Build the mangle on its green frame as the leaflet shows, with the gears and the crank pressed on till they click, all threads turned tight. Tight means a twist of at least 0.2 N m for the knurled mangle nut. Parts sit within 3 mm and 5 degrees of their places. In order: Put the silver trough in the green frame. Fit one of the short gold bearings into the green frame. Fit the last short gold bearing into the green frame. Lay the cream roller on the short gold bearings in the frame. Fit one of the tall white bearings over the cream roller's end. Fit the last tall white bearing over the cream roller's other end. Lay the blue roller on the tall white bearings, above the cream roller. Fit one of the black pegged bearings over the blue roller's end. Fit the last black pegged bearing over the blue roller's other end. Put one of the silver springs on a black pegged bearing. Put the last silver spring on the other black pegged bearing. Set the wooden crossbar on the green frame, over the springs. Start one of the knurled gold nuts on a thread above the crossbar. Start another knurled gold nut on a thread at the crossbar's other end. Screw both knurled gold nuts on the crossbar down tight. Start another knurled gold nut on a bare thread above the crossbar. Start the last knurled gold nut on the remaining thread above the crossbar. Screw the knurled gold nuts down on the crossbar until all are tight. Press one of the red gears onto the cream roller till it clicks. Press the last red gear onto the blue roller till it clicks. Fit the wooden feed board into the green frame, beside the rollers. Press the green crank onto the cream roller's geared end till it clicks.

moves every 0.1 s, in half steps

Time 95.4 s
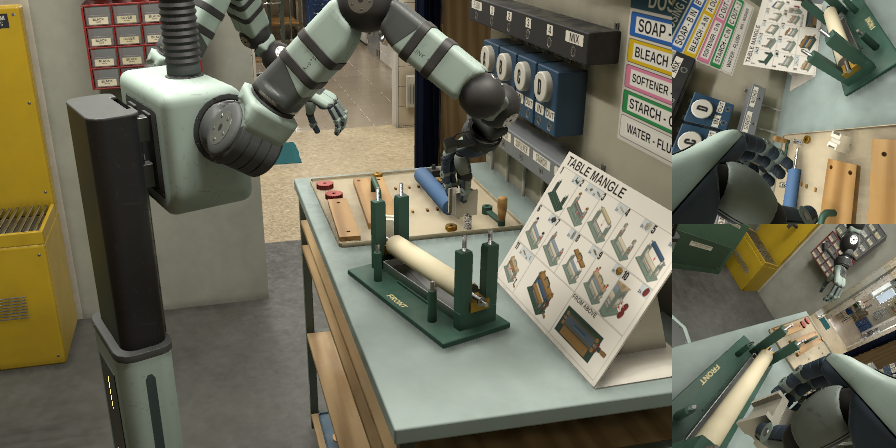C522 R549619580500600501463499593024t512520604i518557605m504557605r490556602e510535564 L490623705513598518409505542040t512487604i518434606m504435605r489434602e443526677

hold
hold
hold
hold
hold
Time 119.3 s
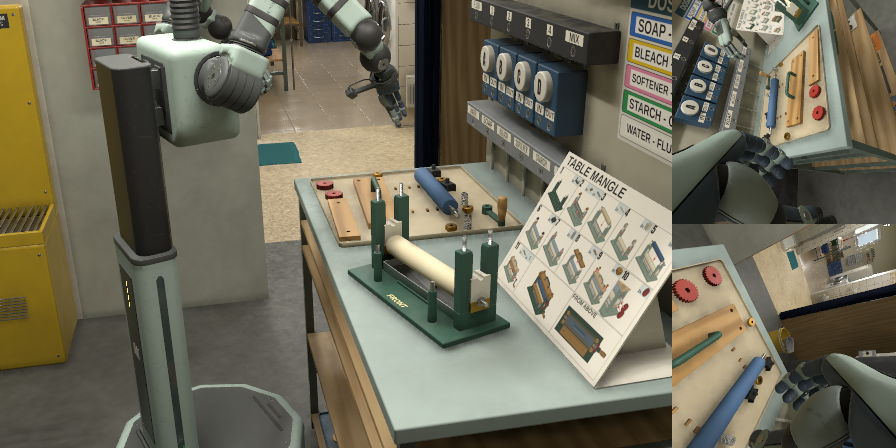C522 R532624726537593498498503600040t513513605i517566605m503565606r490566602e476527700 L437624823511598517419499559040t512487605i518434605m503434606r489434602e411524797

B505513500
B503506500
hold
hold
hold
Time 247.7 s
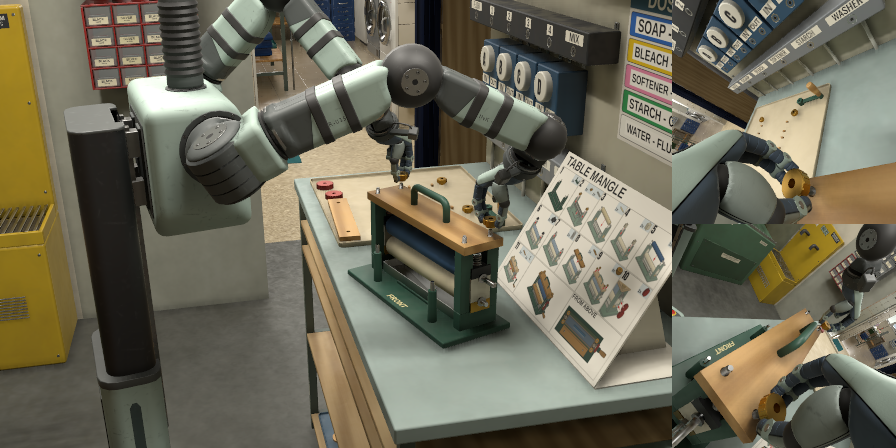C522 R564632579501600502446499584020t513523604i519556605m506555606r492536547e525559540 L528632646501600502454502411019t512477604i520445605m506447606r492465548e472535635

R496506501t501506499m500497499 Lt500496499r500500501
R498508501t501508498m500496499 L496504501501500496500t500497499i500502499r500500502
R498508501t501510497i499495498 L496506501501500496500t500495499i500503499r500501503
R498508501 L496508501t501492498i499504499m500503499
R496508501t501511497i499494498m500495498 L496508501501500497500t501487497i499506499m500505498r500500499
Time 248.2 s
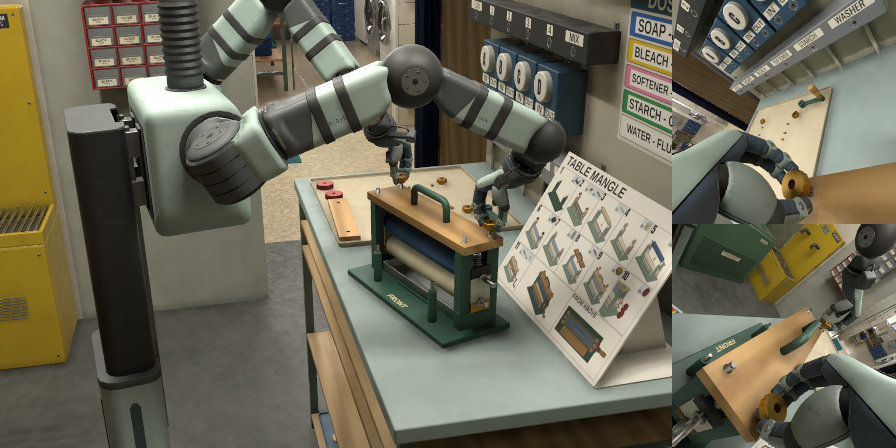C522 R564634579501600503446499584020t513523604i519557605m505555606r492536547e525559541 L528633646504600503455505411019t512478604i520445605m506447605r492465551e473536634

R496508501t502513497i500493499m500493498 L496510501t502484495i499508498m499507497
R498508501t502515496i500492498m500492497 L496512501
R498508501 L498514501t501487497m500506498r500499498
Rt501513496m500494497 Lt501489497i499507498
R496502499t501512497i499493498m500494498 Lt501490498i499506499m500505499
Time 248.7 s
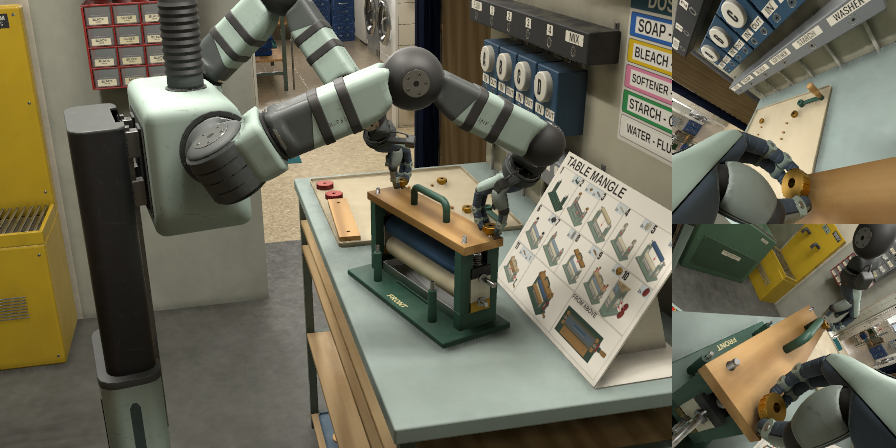C522 R564635579502600503446499584019t513524604i520556605m506554605r492536547e525560541 L528636646505600504455506411018t512477604i520445605m506448605r492464548e474537634

Rt501511497i499494498m500495498 Lt501491498i499505499m500503499
Rt502511497 Lt500493499i499504499
Rt502513497i499493499m499494498 L498502501500502500500t500496499i499503499m500501499
R496502499500512500500t502514496i498492498m499493497 L496502501500512500500r500501502
R496502499500526500500t503515496 L496502501500526500500t500497500i500502500m500501500r500501503
R496500499500534500500t503513496i499493498m500494498 L496502501500532500500t500495499i500503499r500501503
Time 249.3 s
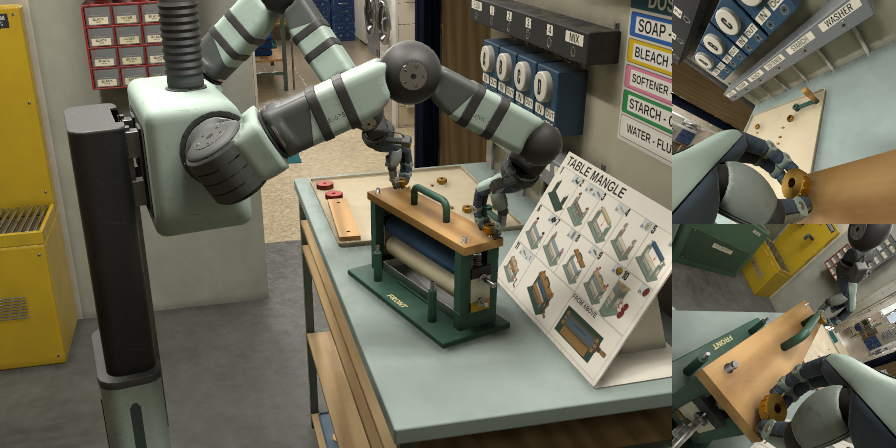C522 R564635579502600503454499589019t512524604i519556605m505554605r492536547e524557542 L528636646505600503447505416020t513478604i520444606m506447605r492465549e473536636

R496500499500534500500 L496502501500534500500t500491498i499506498m500504499r500500501
R496502499500534500500t504512497i499494499 L498502501500536500500t500493498i499505499m500503499r500500499
R496502499500536500500 L498500501500536500500t500495499i499504499m500501499
R496500499498536501500 L496500501501534497500i500503499
R496500499498536501500t504511497i499495498m500495498 L496500501501534497500t500496499m500501500r500500501
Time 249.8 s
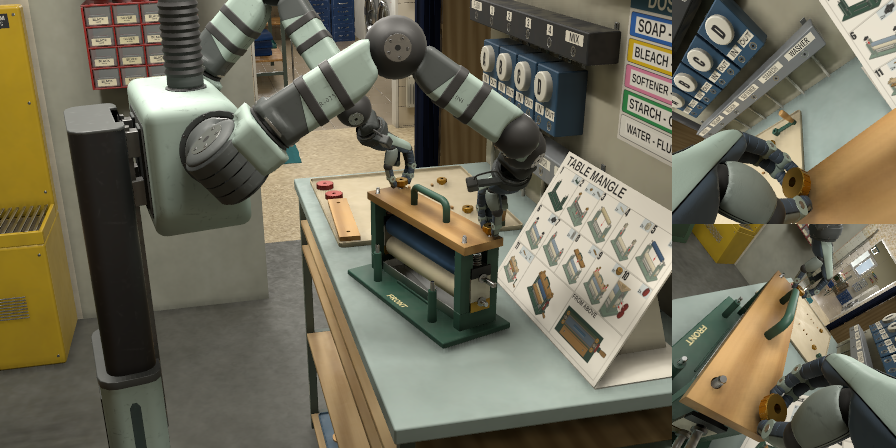C522 R564635579502600502485499599019t512523604i519556605m505554606r492536547e519549545 L528636647506600501423506437019t513478604i520444605m506447605r492465549e469533643

R495502497500536500500t504509498i500495499 L498500501500534500500t500495499i500505499
R495502497499536498500t504508498i500496499m500496499 L499500503500534500500t500492498i499507499m500503499
R494500500499536498500t504510498i499494499m500495499 L497500503500534500500t500491498r500499498
R494502500500536500500m500494498 L497500503500534500500t499493498i499505499
R494502500501534502500 L497500503500536500500t499495499i499504499m500501500
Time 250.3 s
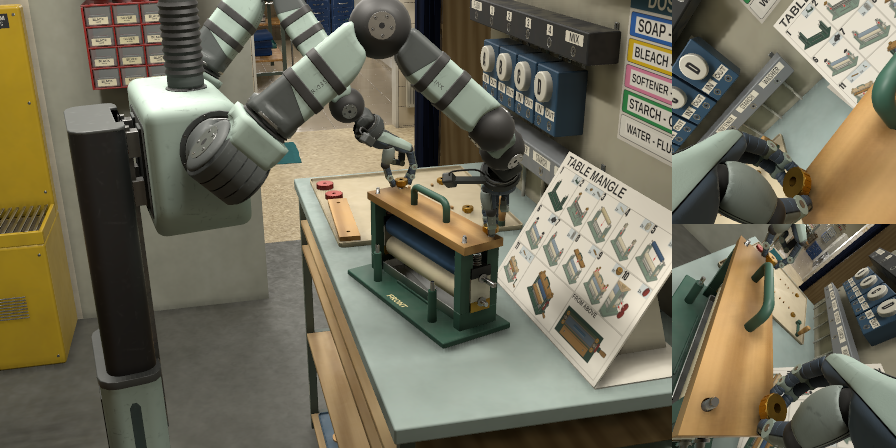C522 R564635579503600501518499598019t512524604i519556605m505555606r492536547e513542548 L528636647506600499407505465019t513477604i520445606m506448605r492464549e465532655

R494502500500534500500t504507498i500496499m500496498 L497502503502536499500t499496499i499503499r500501500
R494502500500536500500t503505499i500497499r500500501 L497502503502534499500t499497499r500501502
R494500500498536501500t502504499m500497499r500499502 L497502503500534500500t499498500i500503499r500501503
R494502500498536501500t503505499m500496499 L497502503500534500500i500503499m499500500e484516555
R494502500500536500500t503509498i499494499m500493498 L497502503500534500500t499497500r500500502
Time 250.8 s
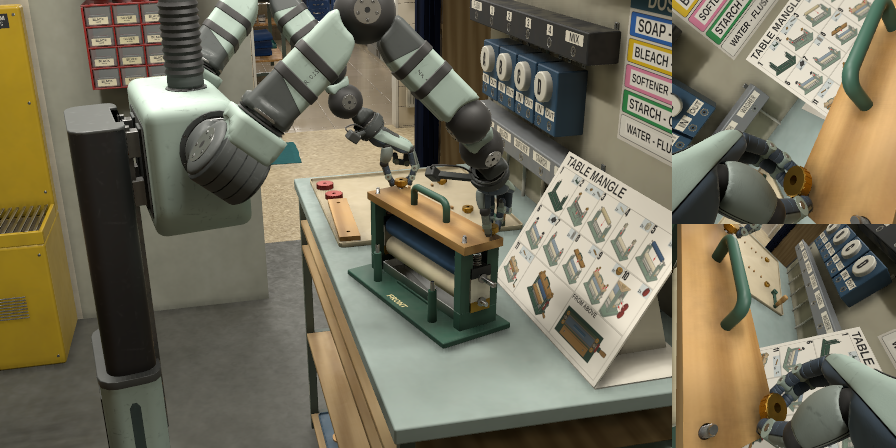C522 R564635579503600499548499588020t513524604i520557605m505556606r492535548e508537553 L528636647506600498400506496020t513478605i520443606m505448605r492465551e461534668

R494502500500534500500t503511497i499493498m500492497r500501500 L496502501501536502500t499497499m500501499
R494502500500534500500r500501499 L496502501501536502500t500499499
R494502502501536502500t503510498m500493498 L496502501500534500500r500501501
R492500502501536502500 L496502499500534500500t500499500
R492500502500536500500t503511497m499493497r500500499 L496502499501536502500t501495499i499506498m500502499
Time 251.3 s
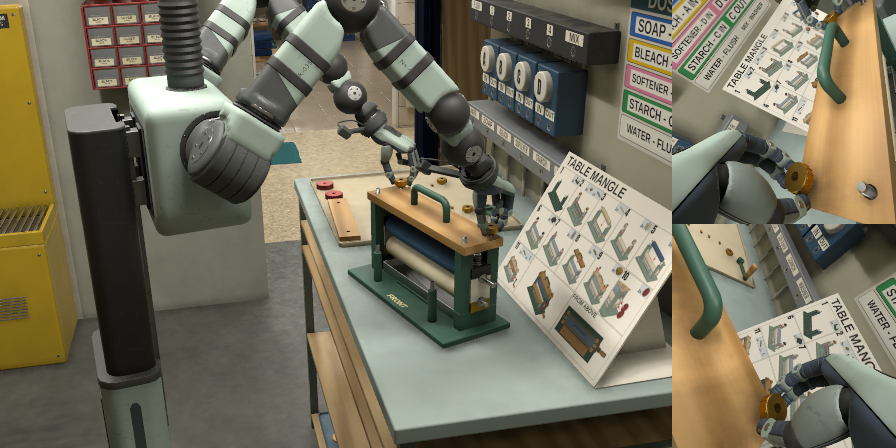C522 R564635579502600499572499570019t513524604i520556605m505555606r492536548e503534559 L529636647505600496403506525018t512476604i520443606m505449605r492466552e458538677

R492502500500536500500t503509498i499495499m500494498 L495502497501536502500t500500501i500503500m500496501r500500503
R492502502500534500500t503507498i499496499m500495498 L493504498500536500500i500504500
R492502502500534500500t503505498e482496516 L493504498500536500500
R492502502500536500500t503505499i500496499m500495498r500500501e487494504 L494504500501536502500i500506499
R492502502501536502500t503506499i500495499m500494498e490494503 L494504500501534502500i500507498
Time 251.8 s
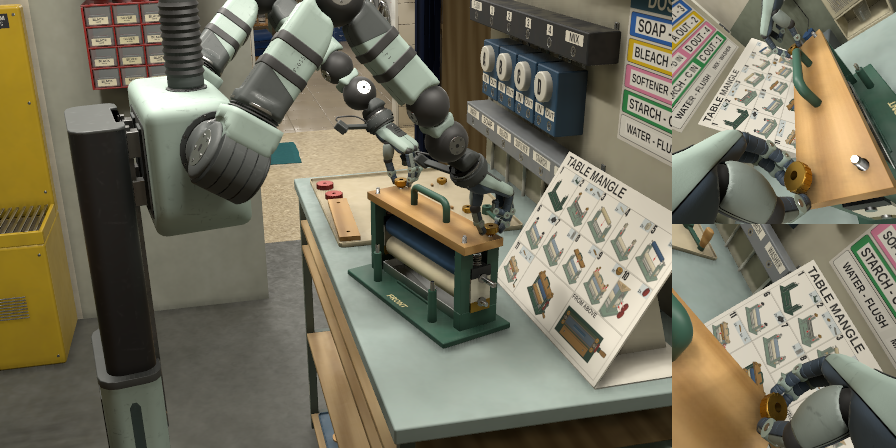C522 R564635579502600497592499540020t513524604i520557605m505556606r492536547e497532564 L529636647503600495419506558020t512476605i520441606m505445605r492466555e458542681

R492500502501536502500t503511497i499492498m500491497e493496504 L494504500501534502500i500508498
R493500504500536500500t503516495i498490497m499489496e495500506 L494504500501536502500i499509498
R493502504500536500500t503515495m499490496e497502505 L494504500501536502500i499510498
R493500504500536500500t502513497i499491498r500500499e499504504 L494504502501534502500i499511498
R493500504500536500500t502512497m500492497e500506513 L492504502501534502500i499511497
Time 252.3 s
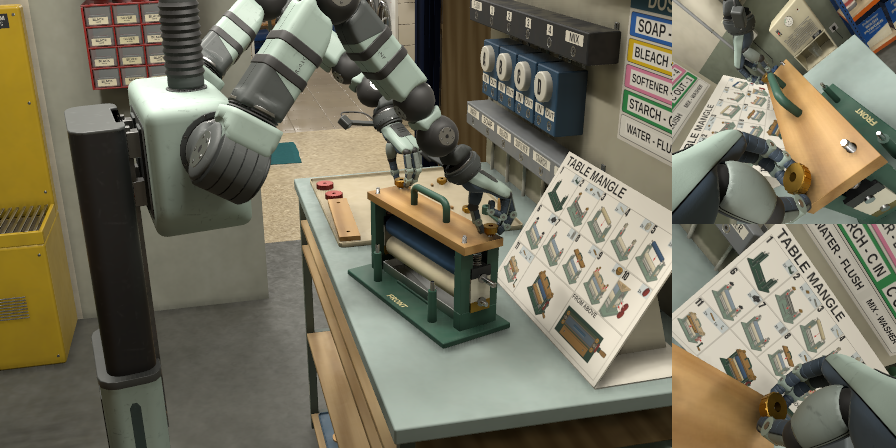C522 R564635579501600497600499508018t514525604i520557605m505555606r492536548e496532565 L529636647501600494441506581020t512476605i521441606m505445605r492466555e461546682

R493502504500536500500e500508515 L492504502503536501500i499512497
R493502504501534502500t501509497i499493498m500493497e505508511 L493506504503536501500i498513497
R493502504501534502500t501506498i499495499m500495498e505510511 L495506504501534502500i498513496
R494502506500536500500t501504499i499496499m500496499e508512512 L495506504501534502500i498514496
R494500506500536500500t501505499i499494499r500500501e513514507 L495504506503534501500i498514496
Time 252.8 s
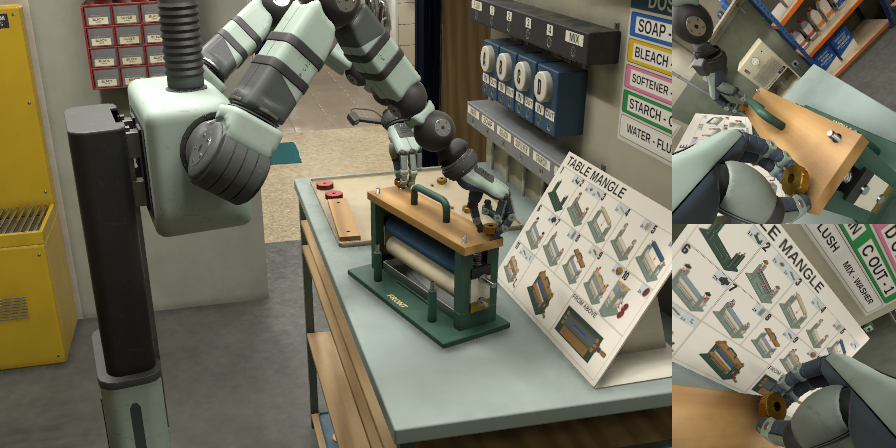C522 R563635579500600497597499476019t514524604i520557605m505555606r492536547e496534568 L529636646499600494470506595020t512476605i521442606m505445606r492466555e467549680

R494502506500536500500t501509498i499492498m500493498e513514508 L495504506503534501500i498514496
R495502506501536502500e507516517 L495504506501534502500i497515496
R494502506501536502500t501508498i499494498e511518515 L496506508501534502500i497515495m500502499
R494502506500536500500t501506499i499495499m500495498r500500499e517518507 L496504508503534501500i498515495
R495502506500536500500t500505499m500496498e517520507 L498504507503534501500i498516495
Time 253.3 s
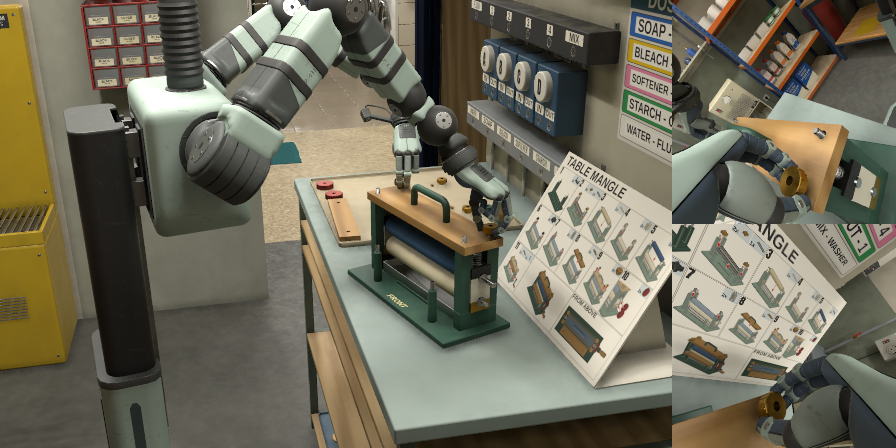C522 R563635579499600497584499446019t514524604i520557605m505554606r492536548e500538570 L529636646497600494502506600020t512477605i520443606m505444605r492466555e472553677

R495502506501536502500t500504499i499496499r500499500 L498504507503534501500
R494502508501536502500t500503499i499497499m500497499r500500501 L498504507503534501500m500502499
R495502506500536500500r500499502 L498504507503534501500t501499499i498516495
R495502506500534500500t500504499i499494499m500496499 L498504507501534502500
R495502506500534500500t500509498i499492499m500493498r500500501 L499504509501534502500m500503499
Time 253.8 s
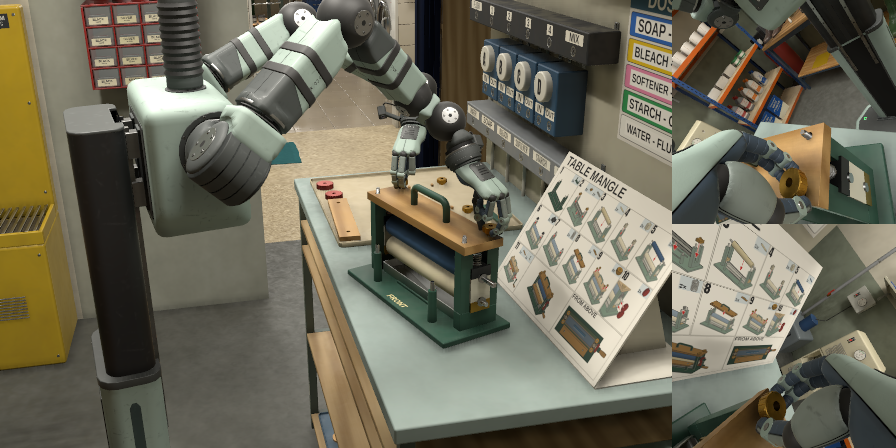C522 R563635579498600498563499422020t514524604i520558605m505555606r492535549e502543574 L529636646495600496534506594020t512477604i521445605m505445605r492466555e478559673

R496502508500524500500t501514496i499490497m500491496r500501499 L500504508502522499500t502497500
Rt501512497i499491498m500493497 L500504506502508499500
Rt501508498i499494499m500494498
Rt501506499i499495499m500496499r500500499 L500504508i497515495
Rt500504499i499496499m500496499 Lt502497499i497513495m500502499
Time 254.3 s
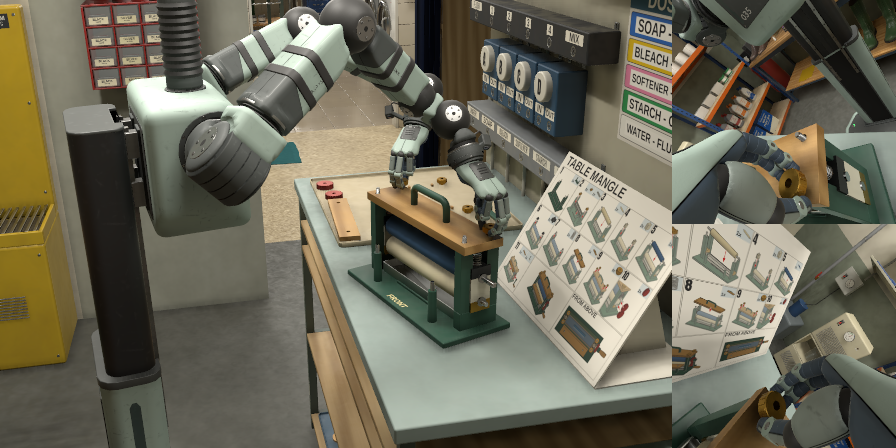C522 R563635579498600498554499416019t513525604i520558606m505555606r492536547e503545576 L529636646495600496544506590020t512478605i520445605m505444605r492466555e480560671

R497502505501500502500t500502499i500498499m500498499 Lt502501500i497509496m500498500
Rt500500499i500499500m500500499r500500501 Lt502506500i498505497m500493500
Rt500499500i500501500 Lt502508500i498503497m500492500
Rm500500499 Lt500506500i499503498m500493500
Rt500499501m500500499 Lt499503500i499503499m500497500
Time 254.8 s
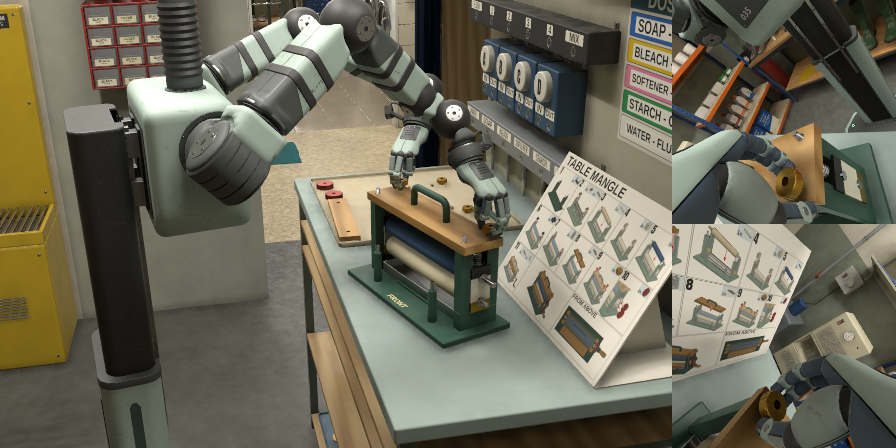C522 R563635580498600498553499415023t513523604i521560606m505557606r492536548e503545576 L529636647495600496544506590034t514485605i518441604m505435605r492466555e480560671

Rt500498500i500501500m500501500 Li500503499
Rt500494500i500505500m500506500r500499501 Li500502499m500501500
Rt500492500i499507500m500508500r500499504 Li500502500
Ri499506499m500508499r500498505 Li500502500
Ri499501500m500503500r500499505 Li500501500
Ri500498500m500499500 Li500501500
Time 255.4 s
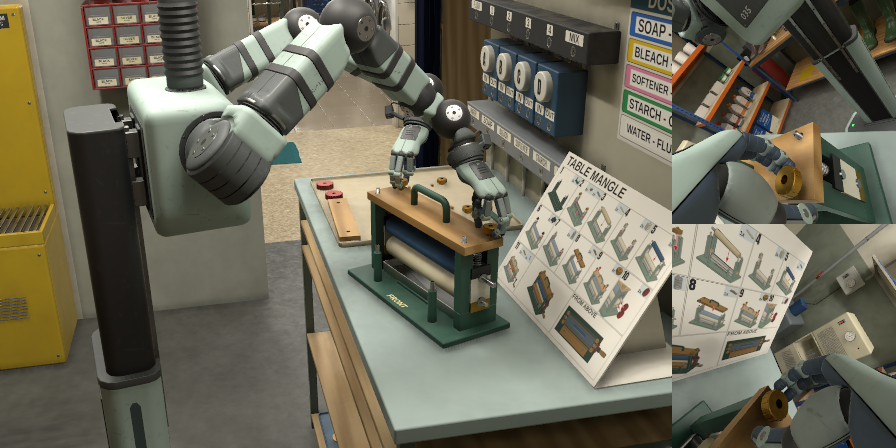C522 R563635580498600498554500416038t513516605i520567605m505566605r492534553e503545576 L529636647495600496543506590035t513485605i519439604m505436605r492466555e480560671

Ri500497500r500500502
R497502499500488500500 L499500498500488500500i501501501
R497502499500474500500 L497500499500474500500i501500501
R497500499500466500500 L497500499500466500500
R497500499499464498500 L497502499500464500500
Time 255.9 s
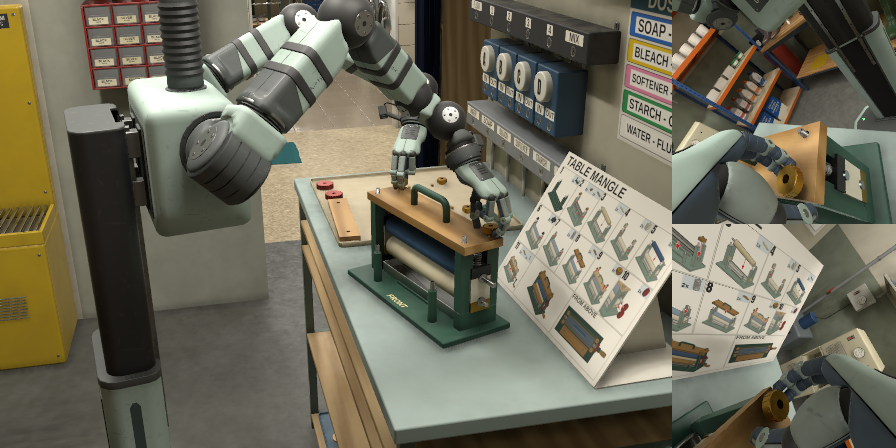C522 R563635580498600497566500425036t513515605i520564605m505564605r492534555e502542574 L529636647495600496529505596035t513485605i520438606m505436605r492466555e478558673

R497500499499464498500 L498502501500466500500i500499500
R499500498500466500500 L498500501500466500500
R499502498500466500500 L499500498500464500500
R499502496502466499500 L497500499500464500500
R497500497502464499500 L497500499499466498500
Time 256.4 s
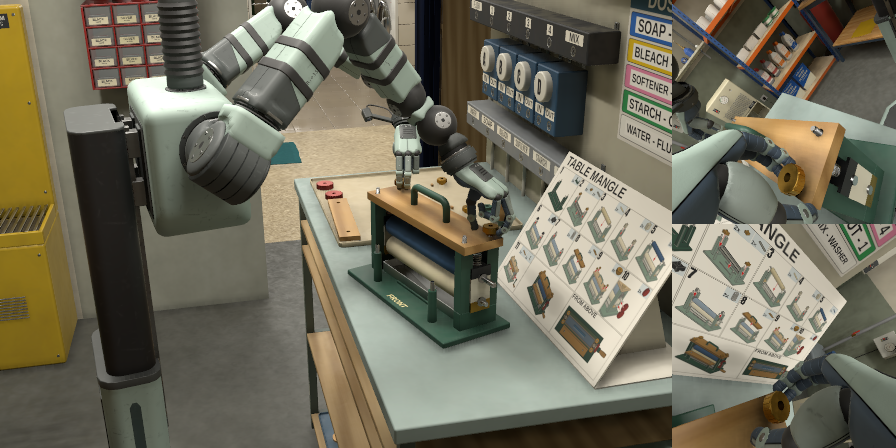C522 R563635580499600497587499450036t513515605i520564605m505564605r492534555e500538569 L529636647496600495497505600036t513485605i520437606m505436605r492466555e472553677

R497500499500464500500 L497500499499466498500
R497502499500466500500 L497502499500466500500
R499502498500466500500 L498500501500466500500
R499500498500466500500 L498500501500466500500i500499500e478488515
R497500499500464500500 L497500499500466500500
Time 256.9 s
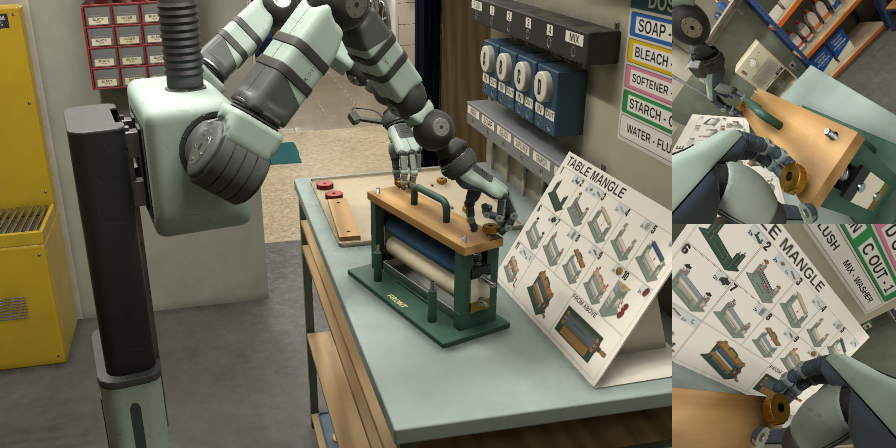C522 R563635580500600497598500481036t513515605i520564605m505564605r492534555e500534562 L529636647498600494465505594036t513485605i520437606m505436605r492466555e466549680

R497500497502464499500 L496502499500466500500
R499502496502466499500 L497500499500464500500
R499502498500466500500 L499500498499464498500
R499500498500466500500 L497500499501466497500
R497500499500464500500 L496502499500466500500
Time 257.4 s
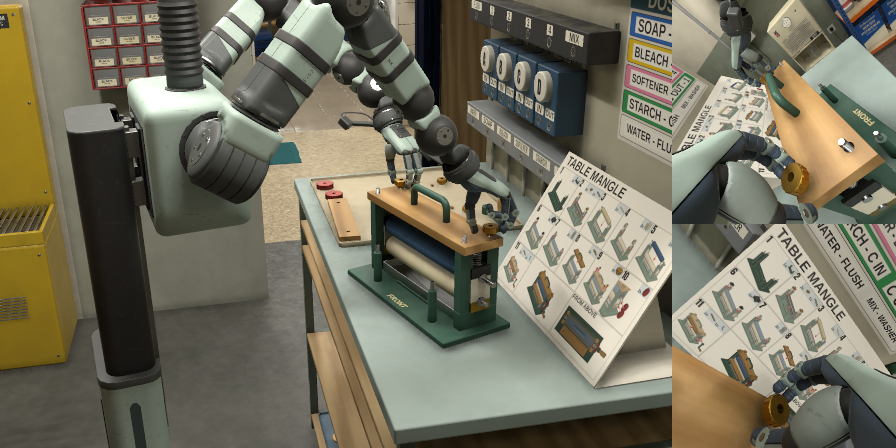C522 R563635580501600497599500513036t513515605i520564605m505564605r492534555e502532553 L529636647501600494437505578036t513485605i520436606m505436605r492466555e461545682

R497500497500464500500 L497500499500466500500
R499500498502466499500 L497500497500466500500
R499502498502466499500 L497500497500466500500
R499502498500464500500 L497500499500466500500
R499502496500464500500 L497500499499466498500
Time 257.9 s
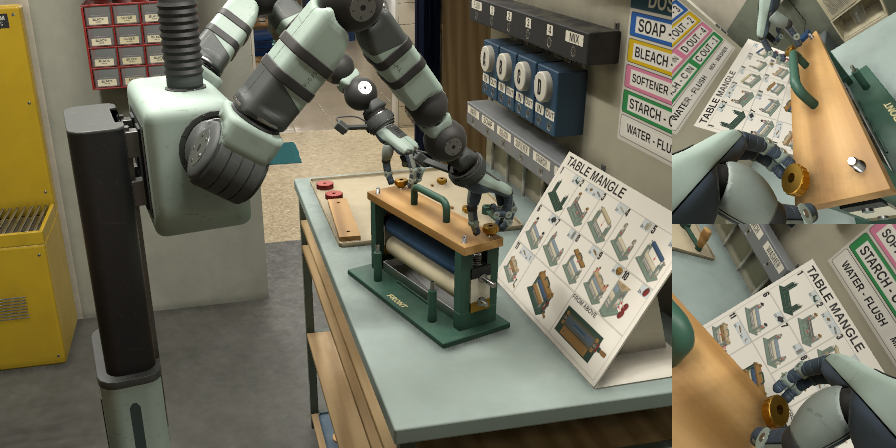C522 R563635579502600498589499545036t513515605i520564605m505564605r492534555e505532543 L529636647502600495416505554036t513485605i520436606m505436605r492466555e458542680

R499502498500466500500 L497500499499466498500
R499502498500466500500 L497502499500466500500
R497500499500464500500 L499500498500466500500
R499500498500464500500 L499500498500466500500
R499500498500466500500 L497500497500466500500
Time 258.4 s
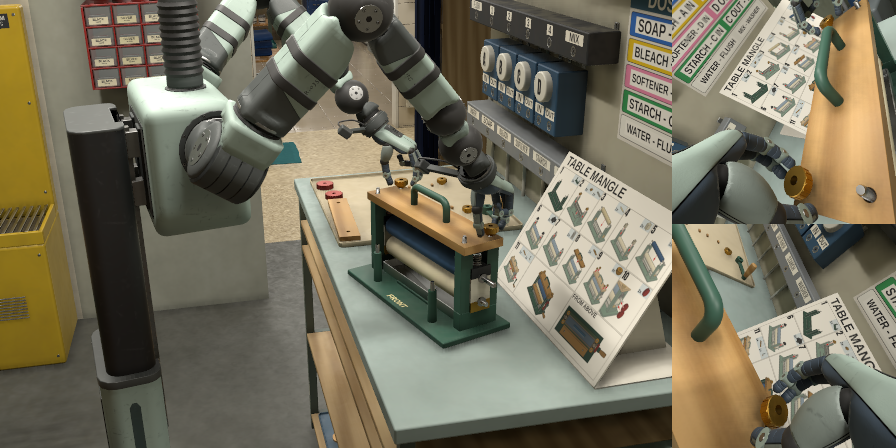C522 R563635579502600498570500571036t513515605i520564605m505564605r492534555e508534535 L529636647504600496403505524036t513485605i520436606m505436605r492466555e459538676

R497502499500466500500 L495500497500466500500
R497502499500466500500 L497500499499466498500
R497502499500464500500 L497502499500464500500
R499500498502464499500 L497502499500464500500
R499502498500466500500 L499500496500466500500
